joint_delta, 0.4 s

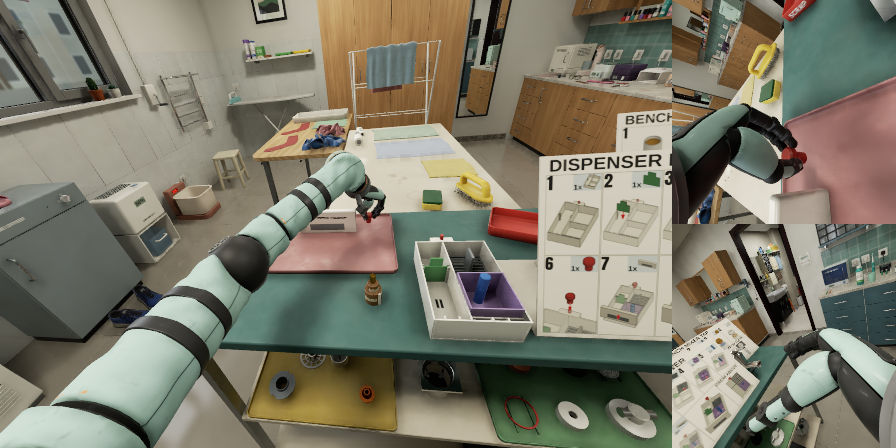R joints -33 54 100 141 -118 86 -105, 297 -468 292, 83 39 -38, 42 -91 -1, 81, tips 13 -10 103, 18 89 104, 3 90 105. L joints 87 39 -40 45 79 -73 1, 774 239 57, 15 25 -96, -84 54 0, 14, tips 13 -25 104, 20 -49 105, 6 -55 105. Torso joints 156. Base. Head 25 21. Camera 208 39 436, 73 40 -55, 42 -90 -11

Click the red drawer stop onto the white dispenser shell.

R500500500500500500500500 L507501497532498473542486t501492498i499502499m499505498 E499500
